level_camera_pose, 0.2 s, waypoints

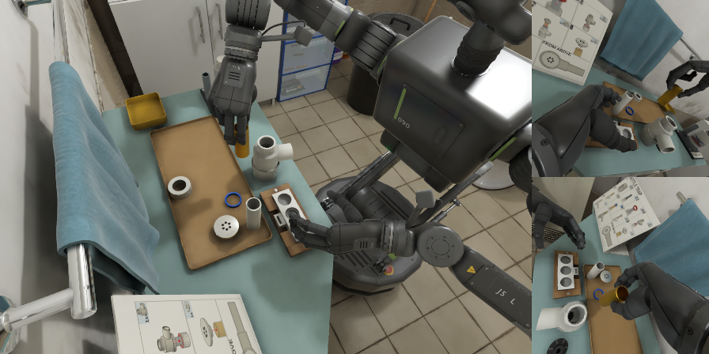R -33 432 409, -1 100 -1, -24 -1 -97, 25, tips 15 27 125, 24 67 125, 6 67 126, -10 42 56, -22 42 51. L 117 517 285, -54 34 77, 82 0 57, 85, tips 15 3 124, 21 -96 126, 4 -97 126, -13 -97 122, -28 -97 106. Base. Camera 1392, 3 82 57, 100 -4 0
R492608352499600499476499403025t500500500i500500500m500500500r500500500l500500500 L529629321446534577582500557085t500500500i500500500m500500500r500500500l500500500 B500500500

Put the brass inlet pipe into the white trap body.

R502605360500600500476500403010t501518495i499492498m500491497r499502499 Lt500501500i500499500
